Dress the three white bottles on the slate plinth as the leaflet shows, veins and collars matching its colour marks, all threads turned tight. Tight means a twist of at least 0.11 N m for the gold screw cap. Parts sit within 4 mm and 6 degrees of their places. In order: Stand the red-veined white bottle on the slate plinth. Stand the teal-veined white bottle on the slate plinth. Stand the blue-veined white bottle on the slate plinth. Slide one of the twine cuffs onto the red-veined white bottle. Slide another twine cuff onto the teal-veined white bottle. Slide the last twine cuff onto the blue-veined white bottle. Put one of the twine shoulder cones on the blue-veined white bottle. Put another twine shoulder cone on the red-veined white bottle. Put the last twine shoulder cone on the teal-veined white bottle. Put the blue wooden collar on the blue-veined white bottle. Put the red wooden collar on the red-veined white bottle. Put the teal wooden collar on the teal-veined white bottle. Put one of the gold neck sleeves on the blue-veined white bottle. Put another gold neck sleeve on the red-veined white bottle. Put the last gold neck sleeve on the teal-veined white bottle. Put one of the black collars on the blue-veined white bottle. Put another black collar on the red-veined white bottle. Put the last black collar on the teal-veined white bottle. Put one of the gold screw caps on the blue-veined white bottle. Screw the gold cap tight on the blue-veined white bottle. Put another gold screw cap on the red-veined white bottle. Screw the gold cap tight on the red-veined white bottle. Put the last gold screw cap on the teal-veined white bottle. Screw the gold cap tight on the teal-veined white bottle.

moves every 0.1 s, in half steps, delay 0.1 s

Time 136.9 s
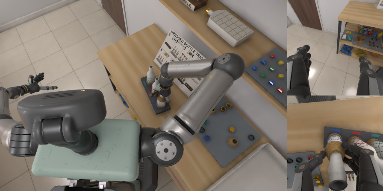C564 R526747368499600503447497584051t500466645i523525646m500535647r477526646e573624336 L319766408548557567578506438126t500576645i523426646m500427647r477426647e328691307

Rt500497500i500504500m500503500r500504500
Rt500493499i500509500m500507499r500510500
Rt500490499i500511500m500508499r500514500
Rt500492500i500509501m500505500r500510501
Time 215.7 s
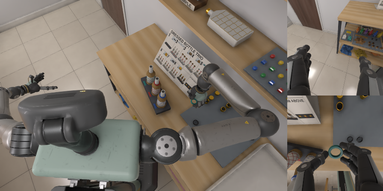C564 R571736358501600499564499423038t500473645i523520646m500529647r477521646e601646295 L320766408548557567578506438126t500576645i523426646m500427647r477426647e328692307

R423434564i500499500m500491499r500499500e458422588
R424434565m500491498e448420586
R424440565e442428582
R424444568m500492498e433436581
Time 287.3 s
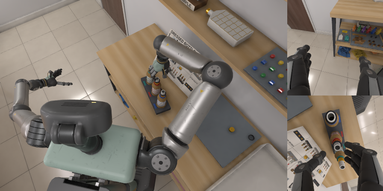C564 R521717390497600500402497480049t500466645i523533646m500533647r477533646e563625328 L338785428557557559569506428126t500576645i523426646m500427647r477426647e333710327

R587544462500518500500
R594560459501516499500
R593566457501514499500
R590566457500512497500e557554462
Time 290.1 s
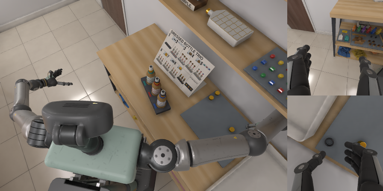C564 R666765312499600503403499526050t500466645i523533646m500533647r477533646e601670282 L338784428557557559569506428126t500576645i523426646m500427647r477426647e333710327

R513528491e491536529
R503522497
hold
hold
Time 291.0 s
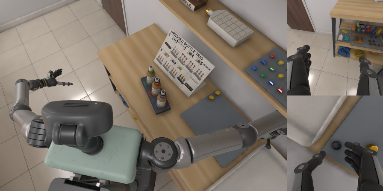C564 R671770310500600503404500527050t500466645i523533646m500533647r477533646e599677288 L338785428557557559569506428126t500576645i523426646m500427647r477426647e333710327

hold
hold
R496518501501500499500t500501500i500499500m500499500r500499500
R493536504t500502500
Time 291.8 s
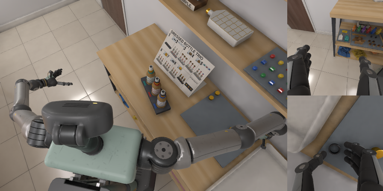C564 R670779311501600504404500527045t500469645i523531646m500531647r477531646e598681288 L338784428557557559569506428126t500576645i523426646m500427647r477426647e333710327

R499508499t500504500i500495500m500495500r500495500
Rt500505500i500495500m500495500r500495500
Ri500495500m500495500r500495500
Rt500501500i500499500m500499500r500499500
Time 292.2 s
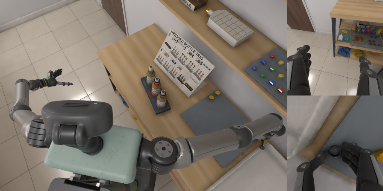C564 R670782311501600504404500527035t500473645i523526646m500526647r477526646e598683289 L338784428557557559569506428126t500576645i523426646m500427647r477426647e333710327

Rt500501500
R500498497500500503500t500500499
R500498497501500504500t500499500i500498500r500498500
R499500501t500503500i500499500m500498500r500499500
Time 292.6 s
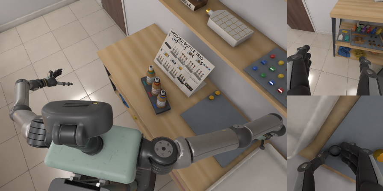C564 R670782311500600504404499527034t500474645i523525646m500526647r477524647e597684290 L338784428557557559569506428126t500576645i523426646m500427647r477426647e333710327

R499500499t500506499i500497499m500496499r500497499
Rt500508498i500497499m500495499r500497499
hold
Ri500498500m500494499r500498500
Rr500498500
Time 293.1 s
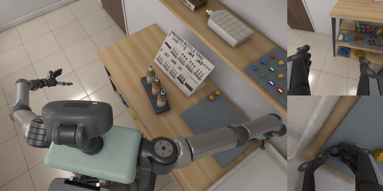C564 R670782311499600505404498527032t500476644i523521646m500526647r477521646e597686291 L338784428557557559569506428126t500576645i523426646m500427647r477426647e333710327

Ri500499500m500493498
R499500499t500506499i500499500
R497486497
R496460496
R491442492
R478436493i500499500m500492498r500499500
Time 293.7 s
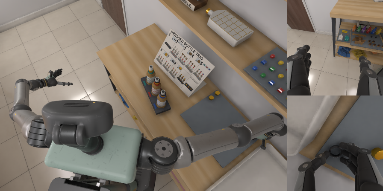C564 R670778311499600505404498527032t500477644i523520646m500526647r477519646e598682289 L338784428557557559569506428126t500576645i523426646m500427647r477426647e333710327

R459446496500502503500t500506498m500494499
R438466502t500496501i500502501m500502501r500503501
R427478506i500503501
R453486504m500503501
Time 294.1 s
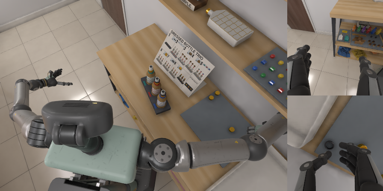C564 R662767311499600505404497527020t500482643i523519646m500519645r477519646e602670272 L338784428557557559569506428126t500576645i523426646m500427647r477426647e333710327

hold
hold
hold
R497500497
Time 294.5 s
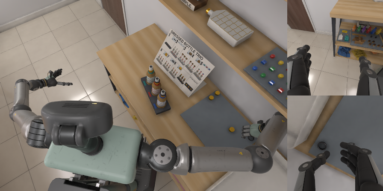C564 R656765311499600504404497527027t500477644i523522647m500522646r477522647e602669265 L338785428557557559569506428126t500576645i523426646m500427647r477426647e333710327

hold
hold
hold
B499498502
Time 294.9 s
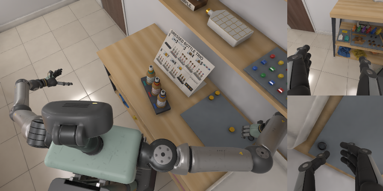C564 R656765311498600504404497527028t500477645i523522647m500522646r477522647e602669265 L338784428557557559569506428126t500576645i523426646m500427647r477426647e333710327

B496491510
B492482520
B491480522
B494488512
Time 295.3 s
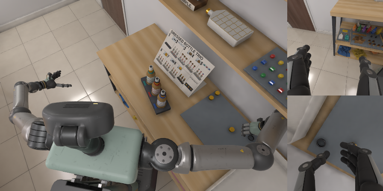C564 R657765316499600504403498524028t500477645i523522647m500522646r477522647e605669267 L336785422555557561571506430126t500576645i523426646m500427647r477426647e334710321

hold
hold
hold
hold
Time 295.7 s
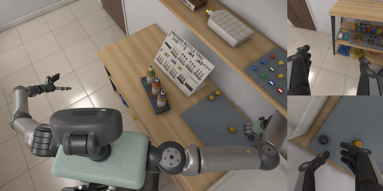C564 R660765317498600504403497522028t500477645i523522647m500522646r477522647e608669269 L337784417554557562573506432126t500576645i523426646m500427647r477426647e336710316

hold
hold
hold
hold
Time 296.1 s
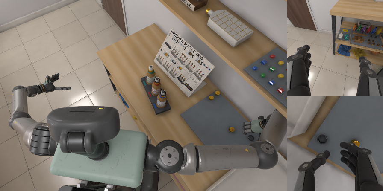C564 R660765317498600504402497522028t500477645i523522647m500522646r477522647e608669269 L336784417554557562573506432126t500576645i523426646m500427647r477426647e336710316

hold
R517498483499494499500t500498500i500502500m500502500r500502500
R537500467499486499500t500494500i500505500m500505500r500506500
R543508461496472498500t500491500i500509500m500509500r500509500
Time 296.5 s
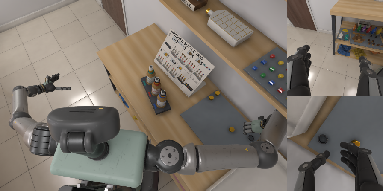C564 R661765316498600504402498520028t500476645i523522647m500522646r477522647e608669269 L336785418554557562573506432126t500576645i523426646m500427647r477426647e336710316

R539514468493460495500t500490500i500510500m500510500r500510500
R522520483495470497500
R506524492497486500500
R500516497499494499500
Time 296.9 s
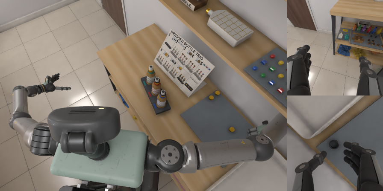C564 R669769310499600500400499498047t500467645i523532647m500532646r477532647e607672276 L336784417554557562573506432126t500576645i523426646m500427647r477426647e336710316

R499504499
hold
hold
R500514500t500501500i500498500m500499500r500498500
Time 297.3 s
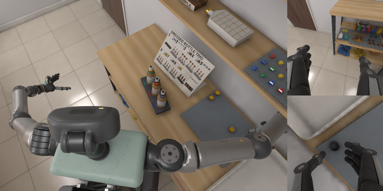C564 R669771310500600500400500496050t500466645i523533647m500533646r477533647e607672277 L336784417554557562573506432126t500576645i523426646m500427647r477426647e336710316

R503532503t500502500i500499500r500499500
R501540501t500506500i500497500m500497500r500497500
R500538500t500501500i500499500m500499500r500499500
R500528497
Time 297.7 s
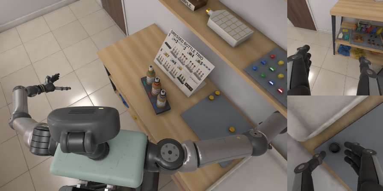C564 R669777311500600500400500496048t500467645i523532647m500532646r477532647e606676281 L336785417554557562573506432126t500576645i523426646m500427647r477426647e336710316

R500518497
R499508499
hold
hold
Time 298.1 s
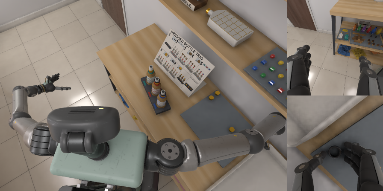C564 R669782310500600500400500496047t500467645i523531647m500531646r477531646e605678283 L336784417554557562573506432126t500576645i523426646m500427647r477426647e336710316

hold
R500502500500500503500
R500502500500500506500t500501500i500498500m500499500r500499500
R500502500t500504500i500495500m500495500r500496500
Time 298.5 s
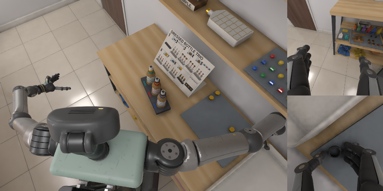C564 R669782310498600500400498496047t500467645i523531647m500531646r477531646e605679284 L336784417554557562573506432126t500576645i523426646m500427647r477426647e336710316

hold
Rt500504500i500495500m500495500r500496500
Rt500504500i500495500m500495500r500496500
Rt500504500i500495500m500496500r500496500
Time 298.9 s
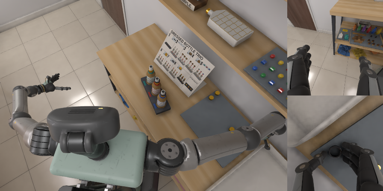C564 R670782311497600500400497496040t500469645i523526647m500527646r477527646e604681287 L336785417554557562573506432126t500576645i523426646m500427647r477426647e336710316

Rt500504500m500496500r500496500
Rt500504500r500496500
Rt500504500
Rt500501500m500499500r500501500
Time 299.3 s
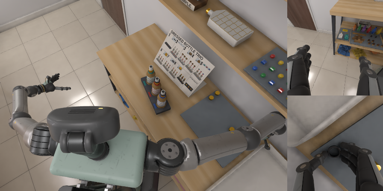C564 R670782311498600500400498496035t500471645i523522646m500523647r477523646e604681286 L336785417554557562573506432126t500576645i523426646m500427647r477426647e336710316

Rt500504499i500498500m500498500r500499500
Rt500507498i500496499m500496499r500498499
hold
Rt500507498m500496499
Rm500495499
Rt500506499r500499500
hold
R497496497
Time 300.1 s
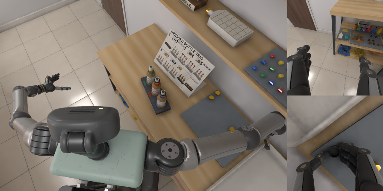C564 R669782311497600500400497496033t500473644i523518646m500523646r477520645e604681287 L336784417554557562573506432126t500576645i523426646m500427647r477426647e336710316

R497476497
R497450497
R486438499
R471440504i500498500m500493498r500499500
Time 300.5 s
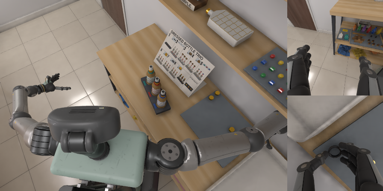C564 R669775311497600500400497496033t500474644i523518646m500524647r477520645e605677284 L336784418554557562573506432126t500576645i523426646m500427647r477426647e336710316

R441460515501502501500
R415478525
R395486535
R386492543
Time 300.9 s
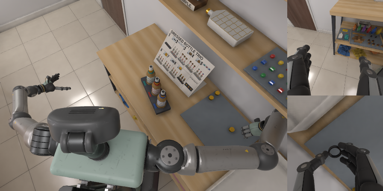C564 R655767314498600500400498497033t500474644i523517646m500524647r477519645e608670268 L336784417554557562573506432126t500576645i523426646m500427647r477426647e336710316

R383494549
R383492549
R384488550503500503500
R385482554
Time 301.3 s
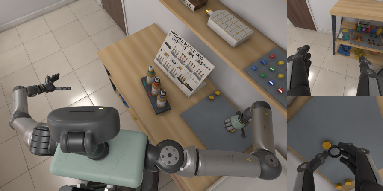C564 R630765325498600500400498496033t500474644i523516646m500524647r477519645e607669260 L336785418554557562573506432126t500576645i523426646m500427647r477426647e336710316

R389478556
R391474558
R392470559
R395466559e499488565 Le501500501
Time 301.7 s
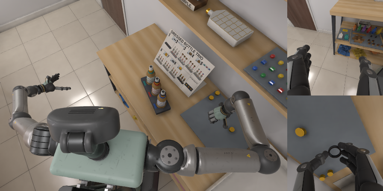C564 R606760337498600500400498496033t500474644i523516646m500524647r477519645e608668265 L336785418554557562573506432126t500576645i523426646m500427647r477426647e336710316

R399460561500500503500e496482573
R401456564e491480580
R403456562e487468584
R406452563e479448588
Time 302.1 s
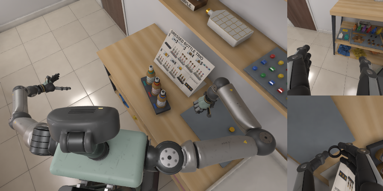C564 R584752350498600500400498496033t500474644i523516646m500524647r477519645e607665280 L336785418554557562573506432126t500576645i523426646m500427647r477426647e336710316

R407446564e469432592
R410446561e461426588
R413444564e453436588
R414440569e444436585
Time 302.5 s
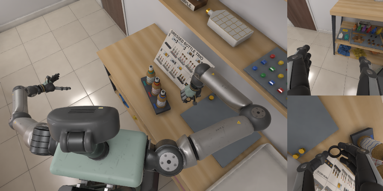C564 R563740364498600500400498496033t500474644i523516646m500524647r477519645e600652299 L336785418554557562573506432126t500576645i523426646m500427647r477426647e336710316

R420440566m500492498e439444579
R418436568e432440571
R421436568e423438566
R424434568e420448563
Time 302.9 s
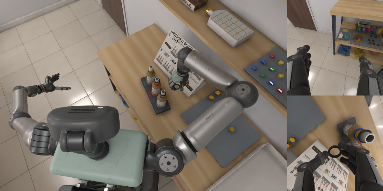C564 R544727379498600500400498496033t500474644i523516646m500524647r477519645e587638316 L336785418554557562573506432126t500576645i523426646m500427647r477426647e336710316

R425434569e413450556
R425434572e403452554
R426434574e396462552
R431438573503500500500
